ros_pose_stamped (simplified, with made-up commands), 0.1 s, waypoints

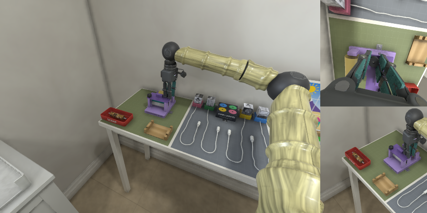R 741 -382 112, 0 0 -100, -51 86 0, 23. Base. Head -25 34. Camera 131 -39 496, 75 -35 -56, -42 -91 0
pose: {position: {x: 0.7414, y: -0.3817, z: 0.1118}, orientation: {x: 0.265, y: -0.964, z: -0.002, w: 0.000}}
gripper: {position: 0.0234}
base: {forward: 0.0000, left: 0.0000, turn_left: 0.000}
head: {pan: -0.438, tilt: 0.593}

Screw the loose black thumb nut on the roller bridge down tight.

pose: {position: {x: 0.7408, y: -0.3810, z: 0.1119}, orientation: {x: 0.093, y: -0.996, z: -0.002, w: 0.000}}
gripper: {position: 0.0000}
head: {pan: -0.420, tilt: 0.600}
